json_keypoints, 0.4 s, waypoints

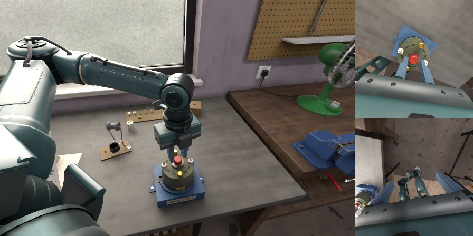R 351 -261 284, 1 0 -100, -37 -93 0, 110. L 349 211 159, 1 1 -100, 86 -51 1, 29. Base. Camera 101 48 524, 66 44 -61, 55 -83 0
{"right": {"points": [350.0, -261.2, 404.1, 375.1, -200.9, 284.3, 326.5, -321.4, 284.0]}, "left": {"points": [347.1, 209.6, 278.7, 370.0, 198.3, 158.9, 327.5, 223.6, 158.6]}, "base": [0.0, 0.0, 0.000]}

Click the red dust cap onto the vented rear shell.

{"right": {"points": [350.2, -261.3, 404.0, 375.2, -201.0, 284.1, 326.6, -321.6, 283.9]}, "left": {"points": [348.4, 211.5, 276.7, 357.6, 205.9, 156.8, 340.0, 216.3, 156.7]}}
